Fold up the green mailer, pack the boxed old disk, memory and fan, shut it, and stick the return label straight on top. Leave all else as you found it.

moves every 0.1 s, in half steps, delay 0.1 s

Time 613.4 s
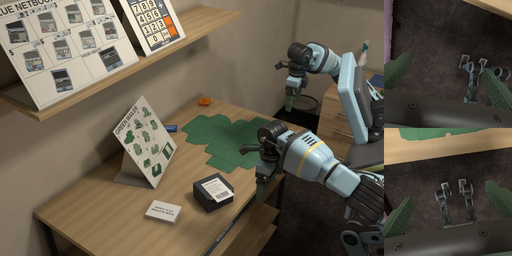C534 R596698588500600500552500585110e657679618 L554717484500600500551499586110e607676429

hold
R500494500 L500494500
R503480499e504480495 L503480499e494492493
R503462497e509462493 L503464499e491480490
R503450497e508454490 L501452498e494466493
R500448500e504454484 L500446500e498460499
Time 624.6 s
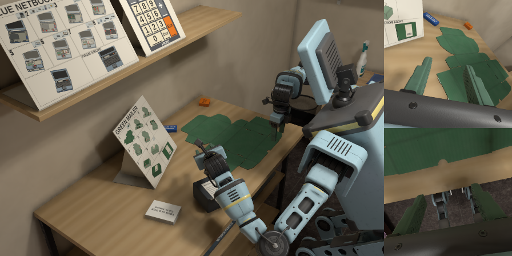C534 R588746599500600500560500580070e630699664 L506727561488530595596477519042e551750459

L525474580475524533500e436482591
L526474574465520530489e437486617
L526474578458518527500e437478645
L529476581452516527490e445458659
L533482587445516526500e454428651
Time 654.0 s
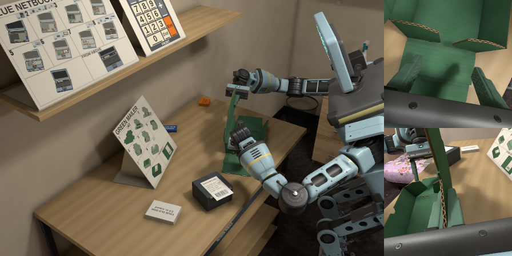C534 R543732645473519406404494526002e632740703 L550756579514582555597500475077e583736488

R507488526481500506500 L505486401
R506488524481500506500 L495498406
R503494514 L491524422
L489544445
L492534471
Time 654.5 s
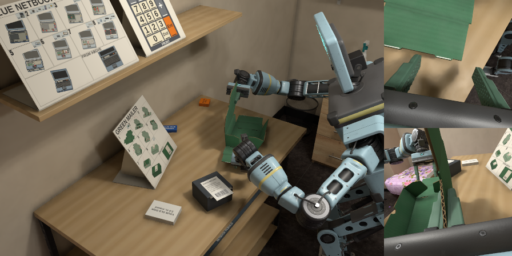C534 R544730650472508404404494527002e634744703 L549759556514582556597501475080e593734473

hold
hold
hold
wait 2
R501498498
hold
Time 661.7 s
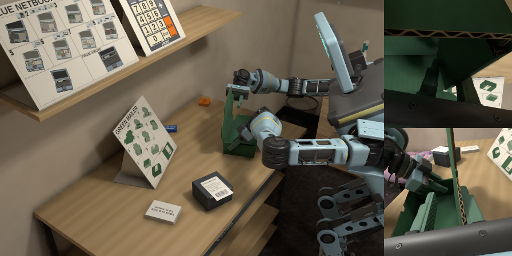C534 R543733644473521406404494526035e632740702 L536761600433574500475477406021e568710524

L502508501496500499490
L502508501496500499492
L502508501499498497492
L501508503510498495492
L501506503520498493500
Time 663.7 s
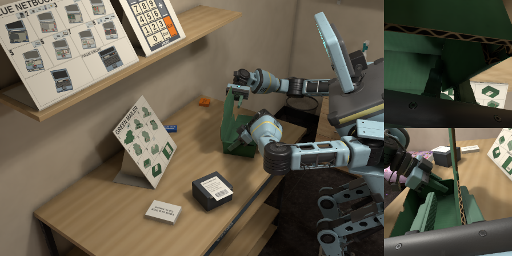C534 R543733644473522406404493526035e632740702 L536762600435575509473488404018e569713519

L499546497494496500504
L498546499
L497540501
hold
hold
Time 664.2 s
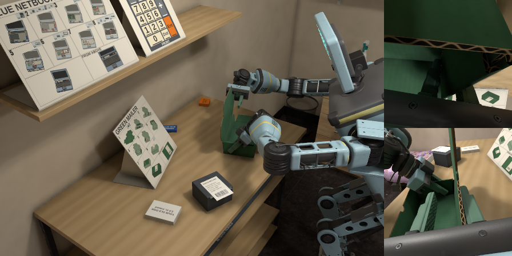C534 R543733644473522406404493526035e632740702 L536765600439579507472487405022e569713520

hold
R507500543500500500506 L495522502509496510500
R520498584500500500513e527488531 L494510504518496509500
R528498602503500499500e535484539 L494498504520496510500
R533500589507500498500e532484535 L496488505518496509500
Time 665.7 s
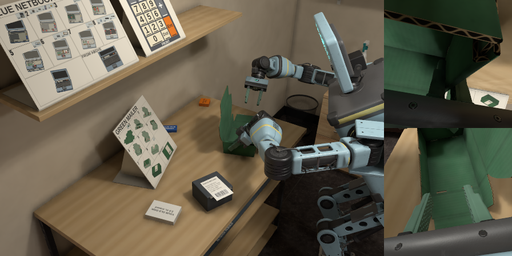C534 R570741660474570433404490527048e652728722 L536763601438577517474500403009e569714515

R546518485535504492500
R546518485535504492500
R546516485535502492500
R541516488531502492500e490474498
R524510492519502494500
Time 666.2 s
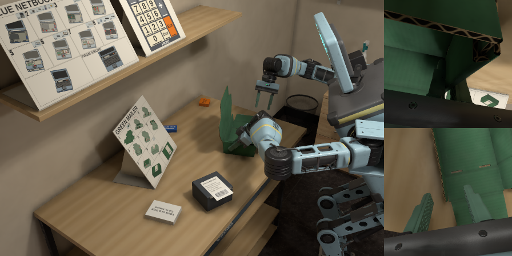C534 R582745656478589460404488526048e651721723 L536763601438577517474500403009e569714515

R510502497507500498500
hold
hold
R494524500
R489548500
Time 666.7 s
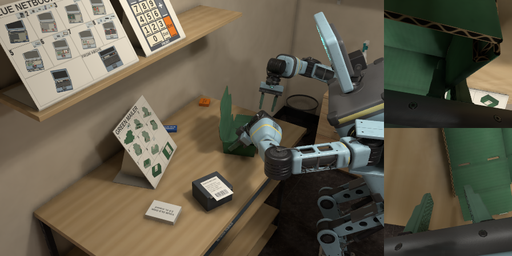C534 R584746656479591465404487525048e651721722 L536763601439577517474500403009e569714515

R487558500
R483556500
R461542507
R439526515
R426514509
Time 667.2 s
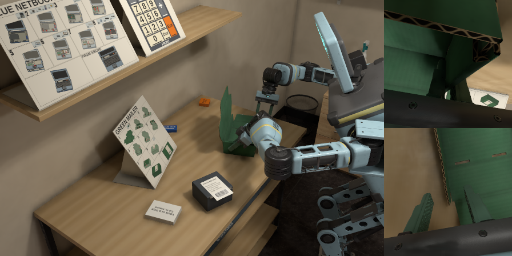C534 R577760656479591465404488525048e648727720 L536763601438577517474500403009e569714515

R425504495
R431498472
R445498454e445492460
R466498436e454492463
R489500438499500502506
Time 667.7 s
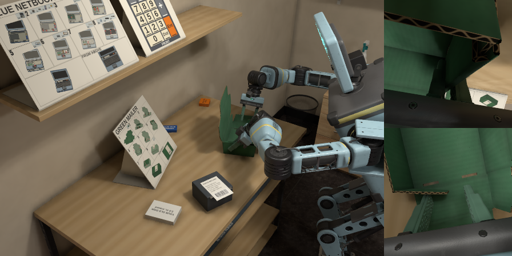C534 R560761650480592465404488525048e633727709 L536763601439577516475500403009e569714515

R507504492
R516508555500500500513
R517506590
R515504591500502500516
R504502587
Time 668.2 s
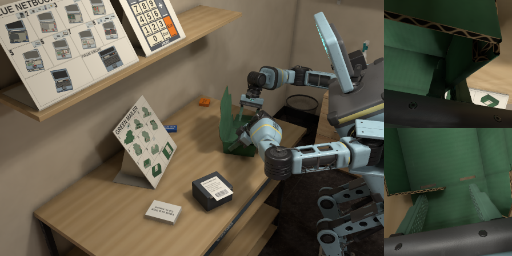C534 R562762658479591465404488525071e641728715 L536763601439577517474500403009e569714515

R488498579500500500517
R457498557500500504500e491488496
R435500525502500507505
R455502479504500508500
R496504443501500509500
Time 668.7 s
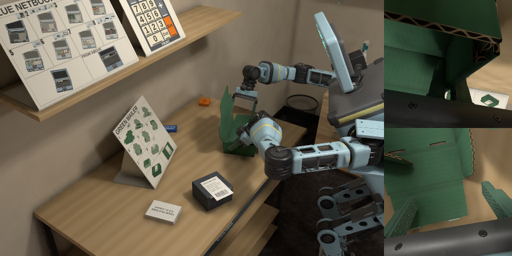C534 R554762672476591466404485525099e638726713 L536763601439577517474500403009e569714515

R531502441494498515500
R550502453487496518476
R542502445480494518500
R523500427478494513481
R502498422481496499500e480512484
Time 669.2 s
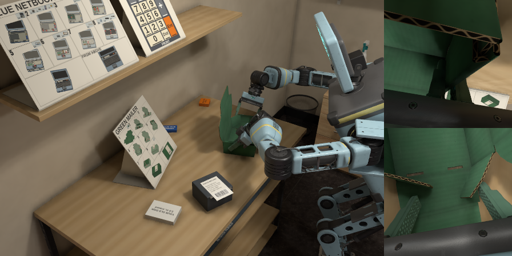C534 R562762656465583456407474525078e646733717 L536763601439577517474500403009e570714515

R486496424486496486524
R471496440491498479500
R465496457493500480500
R477498476495500485500
hold
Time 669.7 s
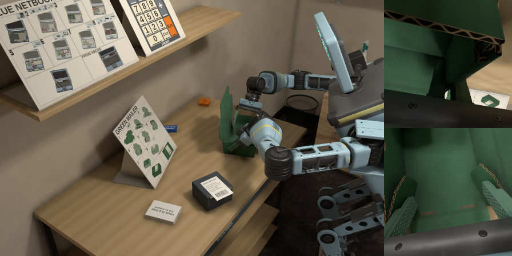C534 R556762640476581447404488525102e634733707 L536763600439577517474501403009e570714514

hold
hold
hold
hold
hold
R500500504500500500490
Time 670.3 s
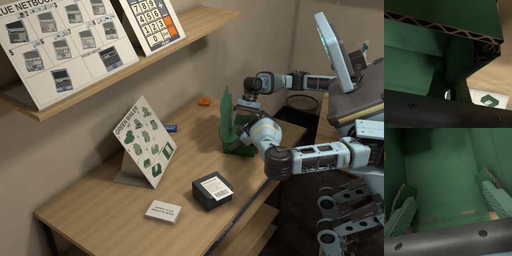C534 R556761640478581447404490525102e633733707 L536763601439577517474500403009e569714515

R508496524500500496490
R518492549497500490490
R528488566496500488490
R535490573496500488500
R547488575498500493500e547488539
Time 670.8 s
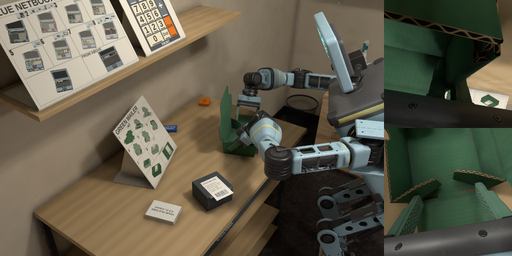C534 R562759653484582445403498526081e640731713 L536763601439577517474500403009e569714515

R557490575500500496500e560488544 L498500499502500501500
R562488574e569486545 L499500497511500498500
R559492576 L498500495520500497500
R550500578 L498500495518500498500
R538514581
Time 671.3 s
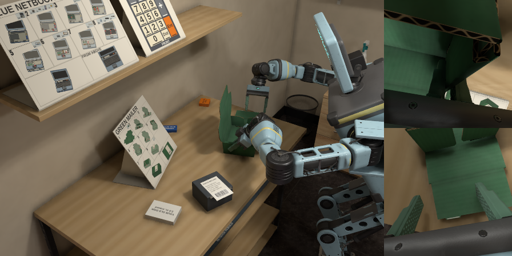C534 R577757674485582445403500526081e658729724 L536762600440576524475511404008e571716510

R525538571
R514554548
R506538524
R502514507
hold
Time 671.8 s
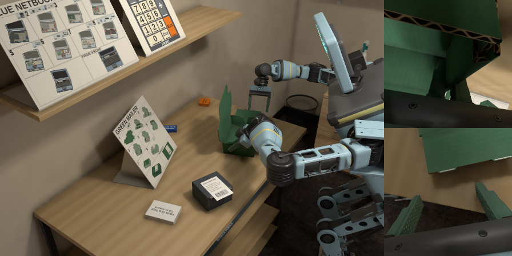C534 R581766685486582444403500525081e664731726 L536762600440576525474511404008e571716509

hold
R492500471
R484494445e478502492 L500500500499500502500
R480474433e467492490 L499502502490500505500
R483454438502498501500 L500502506478500507500
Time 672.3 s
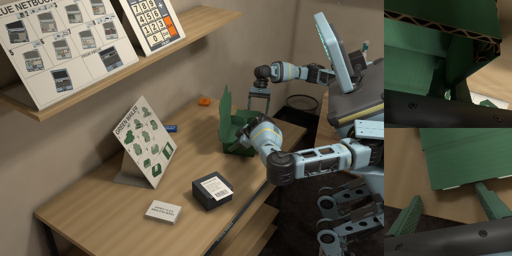C534 R578763676485582445403500526081e660730725 L536763599440577522475507404009e570716511

R487450450511488504500 L503500510485500505500
R489454466521478508500
R490458469522474508500 L500500500499500502500
R489462468524474509500
R486470465524472509500
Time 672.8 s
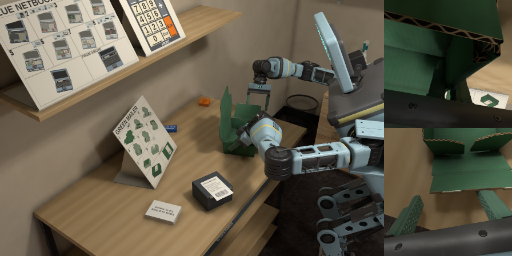C534 R575751666489589457401491508081e648724720 L536763601438577517474500403008e570715514

R482478463524472509500
R478486462524474509500
R476492461524474509500
R475494459524474509500
R474496456524474509500
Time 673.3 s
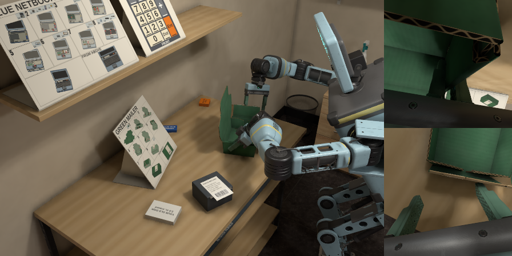C534 R569747655489596476403484480081e634719711 L536763601438577517474500403008e569715515

R475504465524474509500e461478466
R476512478524474511500
R476520485522474510500
R476526485524474509500
R479530488524474509500
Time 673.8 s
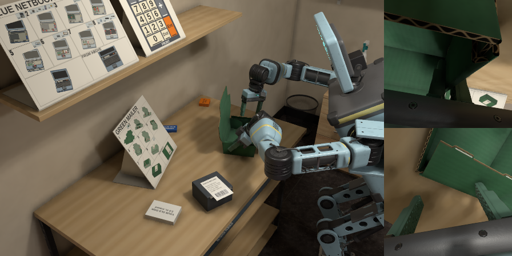C534 R563750649484599495413484453081e626715703 L536763600438577516475500403009e569714515

R482530491524474511497
R484528496524474511500
R485528501524476509490
R485524507522476508500
R482522513524474509493
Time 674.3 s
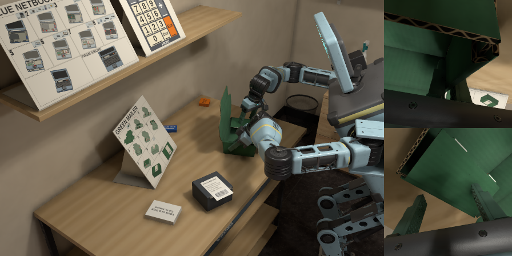C534 R558757648474596512429489431070e623716699 L536763601438577516475500403008e569715515

R480518514524474509500
R478512513525476507493
R478508513525476507500
R480506514526476510492
R479504511526476510500
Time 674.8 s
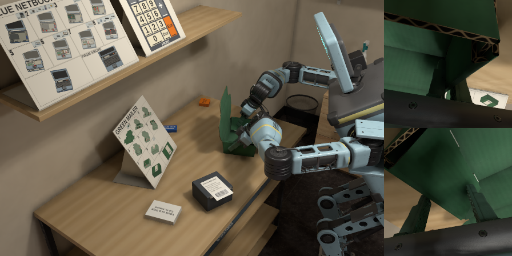C534 R553760651461589525449502414049e621714698 L536763601438577517475500403008e569715515

R479502511524474509493
R478502509524474509500
R481504506524476509492
R486510503524476509500
R493514502522478510500e500494500
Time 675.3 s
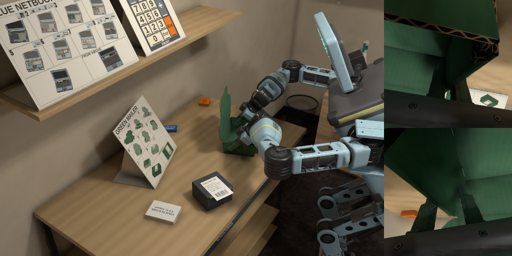C534 R548761652447578533470519407034e621713697 L536763601438577516475500403009e569715515

R497512501515486506500
hold
hold
R499502502500500500466 L500500500499502502531
hold
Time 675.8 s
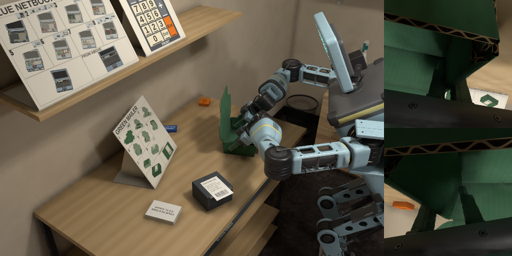C534 R547762652443574534476524406032e621712697 L536763601438577516475500403011e569715515

hold
hold
L498502499
hold
R501506503505502498500 L498502499497500501500
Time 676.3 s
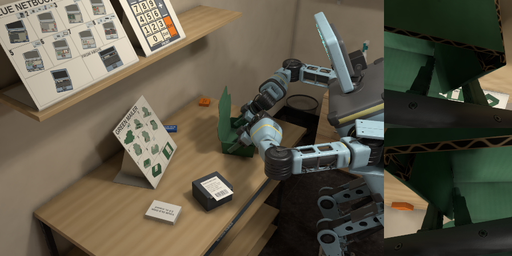C534 R547761652442575532476521405014e622712698 L536762601438577517474500403040e569714515

R499504502494502500500 L493500502485498505500
R500504500482502504500 L489496502474498507500
R500502500476500506500 L492496504481500506500
R499502502479500505500 L497498501493500502500
R500502500489500502500
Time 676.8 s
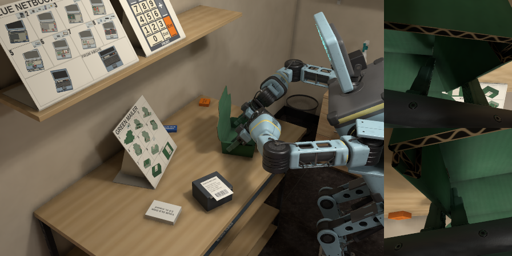C534 R547762652438577517475501403008e627716704 L535762601435576506475486404040e569712521

hold
hold
R500498500
hold
hold
R501506503514500497510 L498514499e500500500
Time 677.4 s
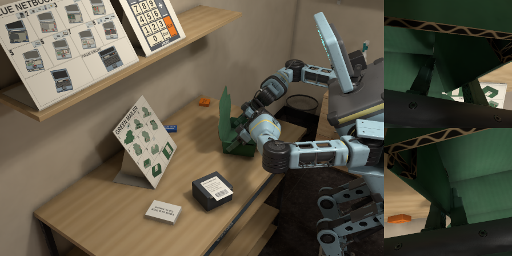C534 R547762651438577517475500403008e627716704 L535762601435576506475486404040e569712521

R500510504526500493505 L498528499
R500516504522500493500 L500534500
R499516502 L498542499
R498522499 L498542499
R498528499 L496534499
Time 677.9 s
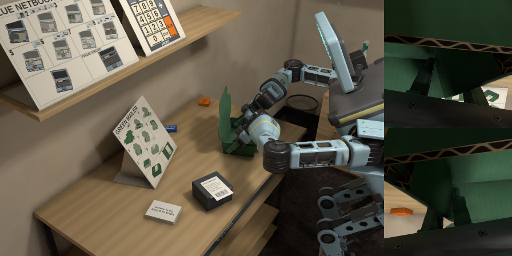C534 R547763652440576526475514404015e624715701 L535765601438578506474487404040e569713521

R498532499 L496518499508500507500
R497536501502500501507 L496502499517500506500
R497538501502500501500 L494488498519500505500
R497540501 L495478496519500505500
L494482500
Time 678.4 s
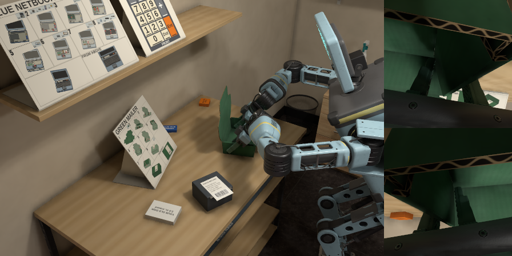C534 R548765652443578525476513404022e624715701 L535762601439578515475498403040e569713516

L496492500
hold
hold
hold
hold
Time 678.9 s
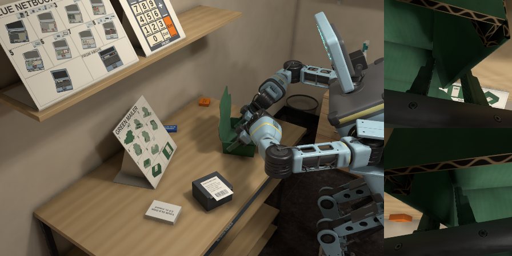C534 R548765652444579525476513404022e624715700 L535761601437576516474500403040e569713515

hold
L496504500
L493506502
hold
L496504500501500498500
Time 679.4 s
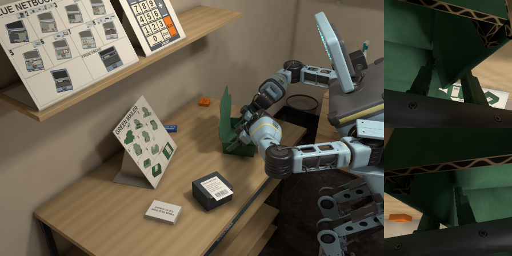C534 R548765652444579525476513404022e624715700 L535761601437576516474500403040e569713515

hold
hold
hold
hold
hold
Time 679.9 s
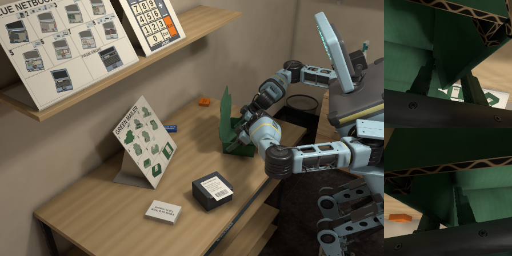C534 R548765652444579525476513404022e624715700 L535761601438577517474500403040e569714515

R494498504490502515518
R494472504476502519500
R494468504483502517500
hold
hold
